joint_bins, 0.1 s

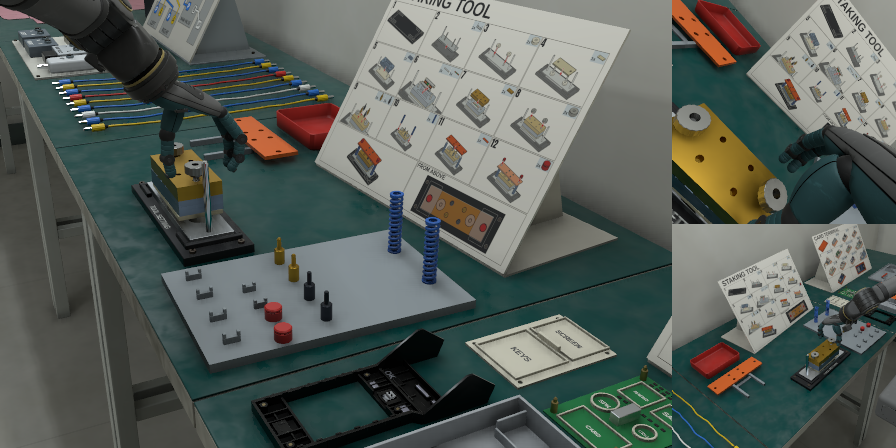R joints 76 68 80 137 -122 53 78, 442 7 93, 0 0 -100, 100 -1 0, 61, tips 13 3 104, 18 76 105, 3 76 106. Torso joints 582. Base. Camera 176 -869 434, 42 81 -42, 89 -46 1

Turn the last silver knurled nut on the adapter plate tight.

127 128 128 126 129 128 127 193 128 128 128 128 128 128 128 128 128 128 128 128 128
